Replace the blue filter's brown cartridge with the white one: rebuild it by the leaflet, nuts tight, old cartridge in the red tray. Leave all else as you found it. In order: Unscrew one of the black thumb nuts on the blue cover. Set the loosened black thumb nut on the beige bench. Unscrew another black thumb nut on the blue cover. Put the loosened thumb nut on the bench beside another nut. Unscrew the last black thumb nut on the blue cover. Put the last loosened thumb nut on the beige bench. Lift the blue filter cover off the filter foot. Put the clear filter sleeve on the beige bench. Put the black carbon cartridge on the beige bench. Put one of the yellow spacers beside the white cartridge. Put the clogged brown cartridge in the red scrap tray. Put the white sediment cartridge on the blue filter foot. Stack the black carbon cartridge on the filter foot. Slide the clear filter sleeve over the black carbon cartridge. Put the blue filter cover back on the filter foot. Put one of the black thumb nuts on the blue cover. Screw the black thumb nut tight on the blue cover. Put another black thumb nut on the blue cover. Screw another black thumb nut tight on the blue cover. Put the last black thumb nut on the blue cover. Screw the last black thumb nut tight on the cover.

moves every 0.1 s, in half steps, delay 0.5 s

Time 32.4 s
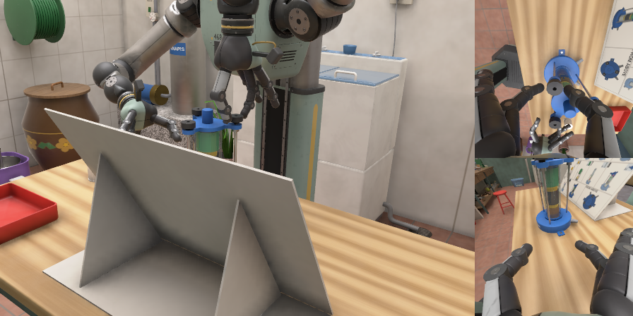C521 R455586504557534426421500439071t500455645i523601630m500543647r477602629e403571632 L500557462500600500426500432031t500526645i523403634m500476647r477402633e571461473

L501498502500604500500
L502498503500606500500
L502498503500608500500
L501498502500606500500t500498500m500502500
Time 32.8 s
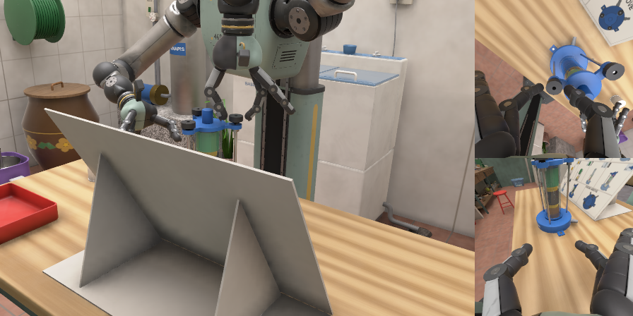C521 R455586504557534426421500439071t500455645i523601630m500543647r477602629e403571632 L500557462500600500400500505032t500526645i523398629m500476647r477399630e571459474

L501498502500604500500t500495500m500505500
L499498503500598500500
L501498502500562500500t500495500m500505500
L499498503500516500500t500498499m500503499
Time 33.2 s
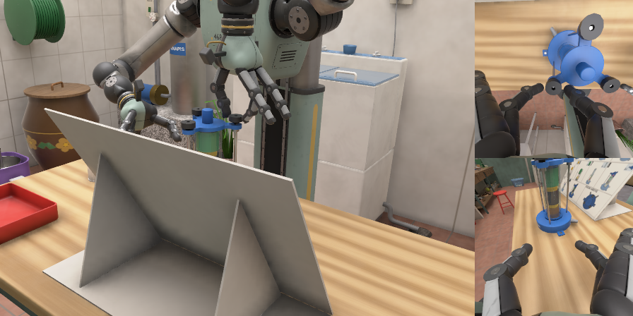C521 R455586504557534426421500439071t500455645i523601630m500543647r477602629e403571632 L500557462500600500434500575032t500526645i523398630m500476647r477398629e569456476

L502498503500460500500t500495498i500502501m500509497r500503503e501512490
L502498503500416500500t500491496i500505504m500516494r500505504
L501498502500398500500t500489496i500506505m500520492r500506505
L499498503500394500500i500506505r500506505
